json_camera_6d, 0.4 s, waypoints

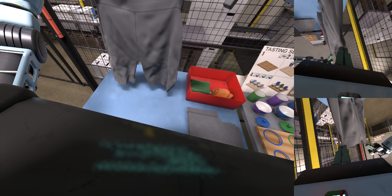R 130 -359 336, -60 -19 78, -71 57 -41, 3. L -216 -432 389, 83 14 54, 5 -98 18, 3. Base. Head 14 54. Camera 620, 0 -58 -81
{"right": {"position": [0.130, -0.359, 0.336], "rotation": [0.369, 0.799, 0.474, -0.712, 0.571, -0.409], "gripper": 0.003}, "left": {"position": [-0.216, -0.432, 0.389], "rotation": [-0.555, 0.122, 0.823, 0.046, -0.983, 0.177], "gripper": 0.003}, "base": [0.000, 0.000, 0.000], "head": [0.251, 0.951]}

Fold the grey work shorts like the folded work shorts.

{"right": {"position": [0.153, -0.382, 0.354], "rotation": [0.344, 0.780, 0.523, -0.746, 0.566, -0.352], "gripper": 0.005}, "left": {"position": [-0.195, -0.456, 0.407], "rotation": [-0.528, 0.236, 0.816, -0.089, -0.971, 0.223], "gripper": 0.006}, "base": [0.000, 0.000, 0.000], "head": [0.251, 0.951]}
